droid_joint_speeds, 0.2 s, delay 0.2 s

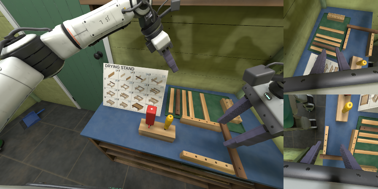R joints 76 61 -44 135 -71 115 -2, 300 -242 1071, 3 5 -100, 98 -21 2, 66. L joints 98 11 -75 69 -78 73 -16, 555 -100 1142, 14 -57 -81, -97 -25 0, 32. Torso joints 385. Base. Head 5 45. Camera 151 7 1357, 70 6 -71, 9 -100 0

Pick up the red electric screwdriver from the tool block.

[0.73, -0.85, -0.94, -0.22, -0.10, -0.32, -0.37, 0.48, -0.02, 0.01, -0.02, 0.03, -0.01, -0.03, 0.01, 0.75, 0.013, 0.000, 0.000, 0.00, 0.00, 0.00]
